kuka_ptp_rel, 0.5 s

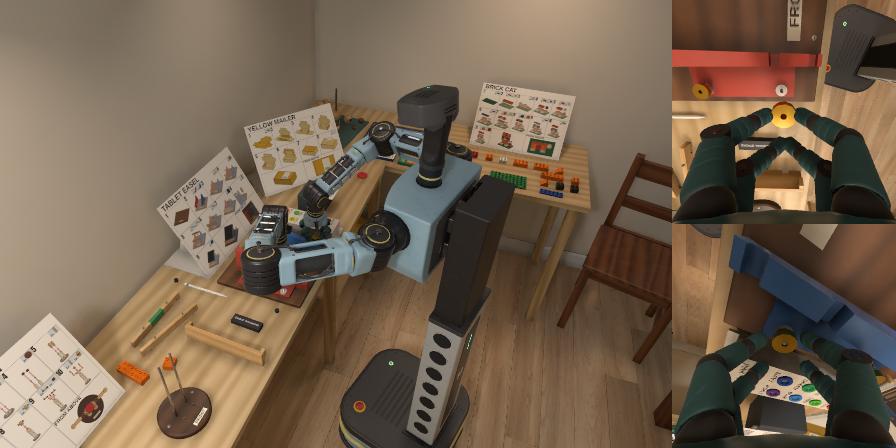R joints 87 13 -116 86 75 -72 36, 487 -64 52, 17 -19 -97, 73 68 -1, 33, tips 18 -25 131, 19 24 131, -19 26 131, -19 -26 131. L joints 101 62 -115 121 87 -75 74, 399 229 141, -1 0 -100, -97 -26 1, 19, tips 19 17 130, 19 -18 130, -19 -3 131, -19 6 131. Torso joints 717. Base. Camera -347 1004 1212, 44 -63 -64, -82 -58 1

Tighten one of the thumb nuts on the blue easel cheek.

R: PTP_REL {A1 0.08, A2 0.17, A3 -0.02, A4 0.28, A5 -0.04, A6 -0.02, A7 0.11}
R: GRIP(32.7)
R: SET_thumb({thumb_x 0.0, thumb_y -3.4, thumb_z 1.5})
R: SET_index({index_x 0.0, index_y 5.9, index_z 0.8})
R: SET_middle({middle_x 0.0, middle_y 5.1, middle_z 1.5})
R: SET_ring({ring_x 0.0, ring_y -3.5, ring_z 1.5})
L: GRIP(4.3)
L: SET_index({index_x 1.0, index_y 0.0, index_z 0.0})
